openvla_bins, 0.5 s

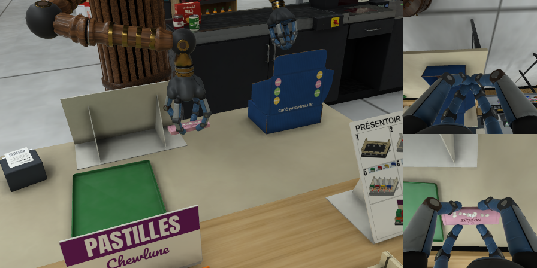R -46 -35 1241, 4 87 49, 91 18 -39, 60, tips 0 -39 179, 40 -1 178, -2 40 178, -42 2 178. L 404 -418 1723, 21 97 8, 50 -18 85, 8, tips 0 16 175, 9 2 175, 0 -11 175, -9 2 175. Base. Camera 735, -5 -87 -49

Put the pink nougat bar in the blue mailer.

183 93 173 128 129 128 59 128 128 128 128 128 128 128 128 128 128 128 128 128 128 128 128 128 128 0 128 108 115 101 127 106 128 155 106 154 128 106 128 128 128
